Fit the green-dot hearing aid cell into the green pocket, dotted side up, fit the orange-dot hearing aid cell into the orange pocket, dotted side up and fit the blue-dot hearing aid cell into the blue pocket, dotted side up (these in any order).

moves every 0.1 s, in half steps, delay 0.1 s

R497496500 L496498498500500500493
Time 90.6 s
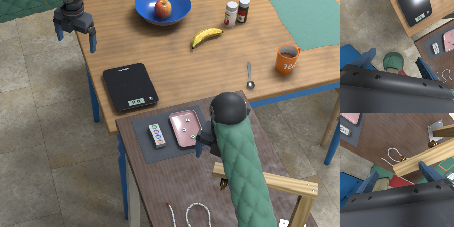C550 R544806472500600500590500455110e563806361 L437805583500600500590500456110e319797577

L509500495500498500500e517492499
L528506490500492500480e526474494
R497498497 L553512480500488500500e541450487
L577520471500484500487e559432480
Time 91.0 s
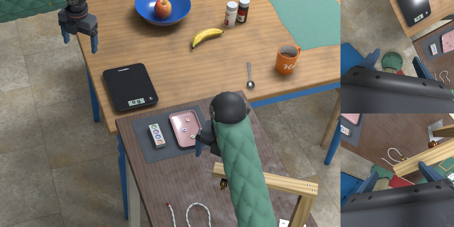C550 R544806472500600500590500455110e563806361 L441807582500600500591500459090e321793576

L592526467502480499500e579440480
L596530466502478499487e592480487
L596532469500478497500e601504490
L594534470500478497487e599510489
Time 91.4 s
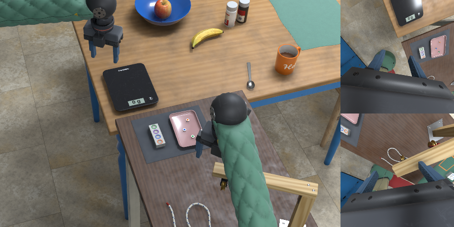C550 R544806472500600500590500456110e563806361 L462813575499600500596501473064e335782572

L594536467500478497500e604512485
L593538466500480500488
R496496498 L592538467500480500500
L593542466500480497487
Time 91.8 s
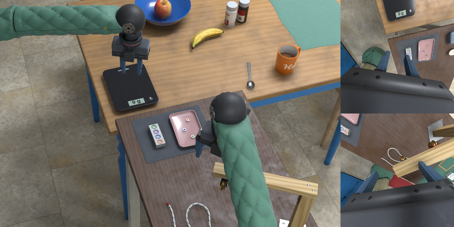C550 R544806472500600500590500455110e563806361 L483821568499600500599501489039e355783569

L590546468500478497500
L587546471502478499493
L583548472502480499500
L578550473502480499500
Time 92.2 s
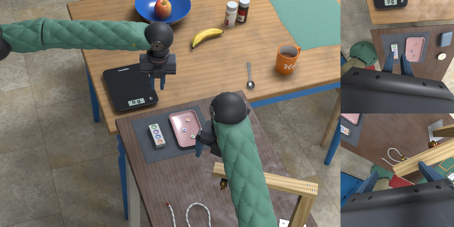C550 R544806472500600500590500456110e563806361 L503832562499600500600501505019e374787564

R496496498 L568546476500480497500
L555540479500480497500
L545536482500478500500e564524468
L536530487500478500500
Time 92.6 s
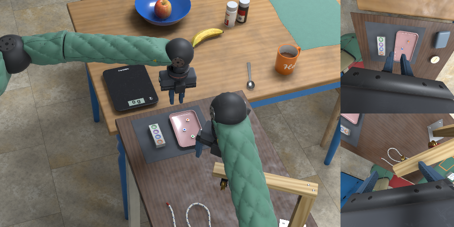C550 R544806472500600500590500455110e563806361 L518843557500600500598500521019e389793558

L524520491502482499500
L513514494502486499500
L506506498
hold
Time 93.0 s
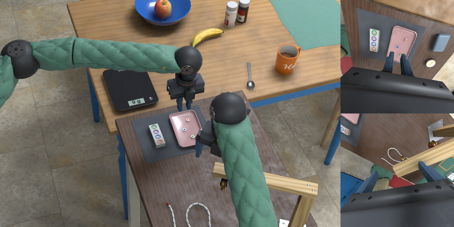C550 R544806472500600500590500455110e563806361 L523847555500600500594500533019e396794555

L499496498
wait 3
L496496498
L493494498
hold
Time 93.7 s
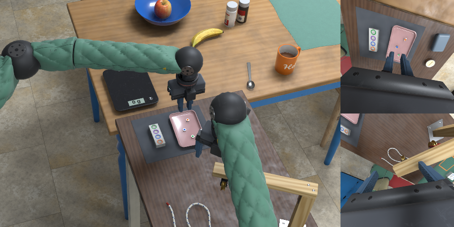C550 R544806472500600500590500455110e563806361 L524847555500600500594500533019e396795554

hold
hold
L499518496
L501540492
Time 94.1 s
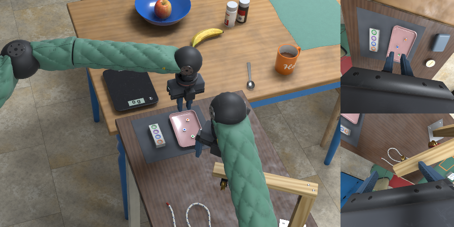C550 R544806472500600500590500456110e563806361 L523847555500600500594500533019e396794555

L502556490
L502562490
L501556492
L501544494
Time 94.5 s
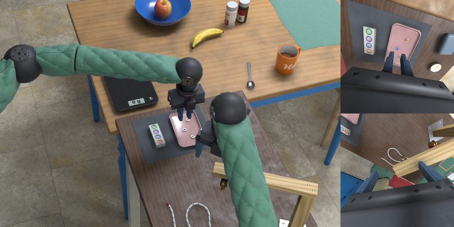C550 R544806472500600500590500456110e563806361 L524859554500600500594500533019e397801555

L499530496
L499520496499502498500
hold
L497498500
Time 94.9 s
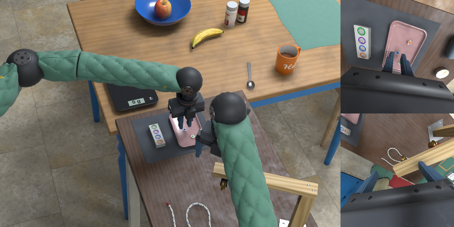C550 R544806472500600500590500456110e563806361 L525867553500600500595500533019e397805556

hold
hold
L496510498
L496522498
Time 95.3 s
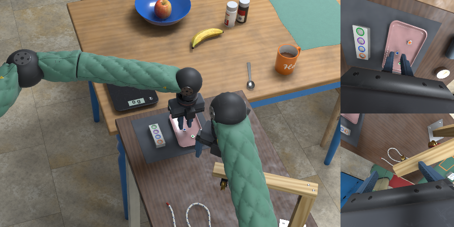C550 R544806472500600500590500455110e563806361 L525868553500600500595500532019e397805556

R497496500 L497520500
L499510498
L499504498
hold
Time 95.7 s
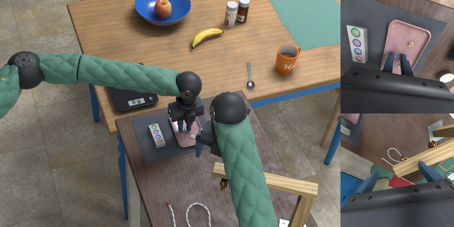C550 R544806472500600500590500456110e563806361 L525872553500600500595500532019e397807556

hold
hold
L496496498500500500488
hold
hold
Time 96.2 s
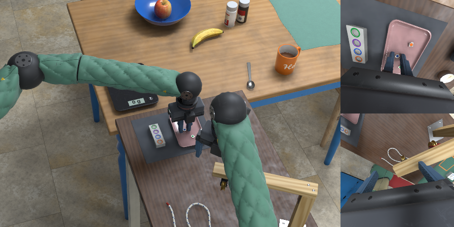C550 R544806472500600500590500456110e563806361 L525872553500600500595500532011e397808556

hold
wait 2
L489482496
L477466490
L452460482
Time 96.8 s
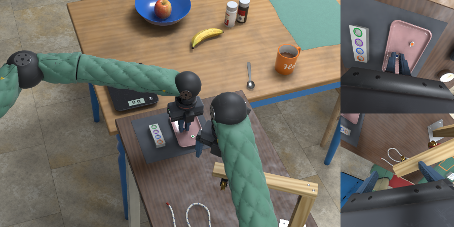C550 R544806472500600500590500456110e563806361 L524870552500600500595500532011e397807556

L432468473
L428480471500500500500
L433492472e460492520
L447500476
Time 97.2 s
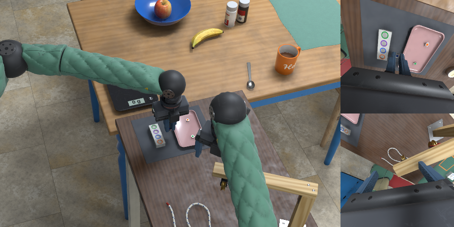C550 R543806472500600500590500455110e563806361 L510865547501600500595499532011e385802562

L459504482
L471508487
L482506494
L491502495
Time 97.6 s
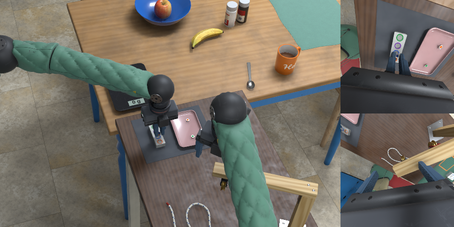C550 R544806472500600500590500455110e563806361 L503866543500600500595500532011e378801566

hold
L497498500
hold
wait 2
L497502500
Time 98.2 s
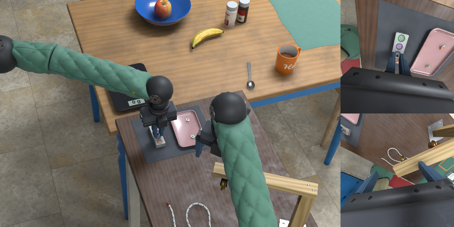C550 R544806472500600500590500456110e563806361 L502867543500600500595500532011e377801566

L499506498
L499508498
L497506500
L496504498
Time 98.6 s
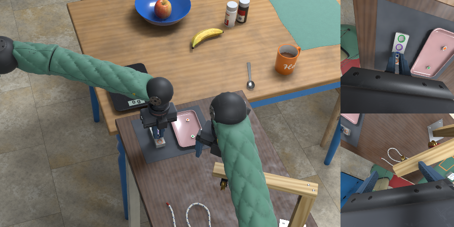C550 R544806472500600500590500456110e563806361 L503869543500600500595500532011e378802566

L496502498
hold
hold
L497496500500500500510
L497496500500500500509
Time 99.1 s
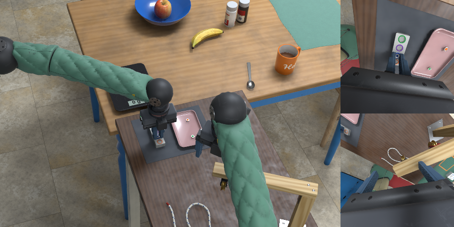C550 R544806472500600500590500456110e563806361 L502870543500600500595500532011e378802566

hold
L499498498
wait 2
L497496500
L497490500
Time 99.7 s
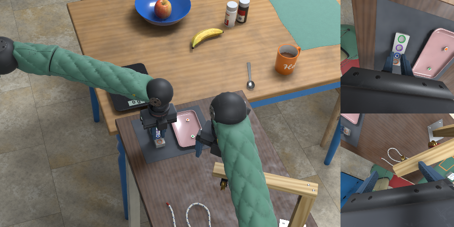C550 R544806472500600500590500456110e563806361 L502870543500600500595500532019e378802566

L502484499
L521476501
L547470503
L571476504
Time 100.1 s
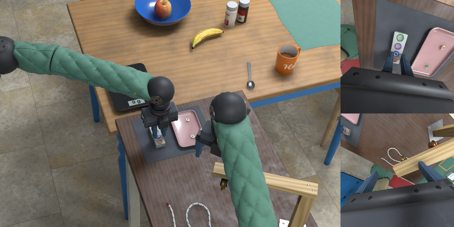C550 R544806472500600500590500455110e563806361 L504867544500600500595500532020e380801565

L582488506
L578496504
L566500505502502499500
L551504505
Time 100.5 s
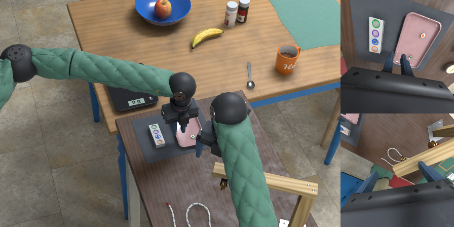C550 R544806472500600500590500456110e563806361 L521865545499600500595501532020e395802557

L538508503
L524508501
L513508500
hold
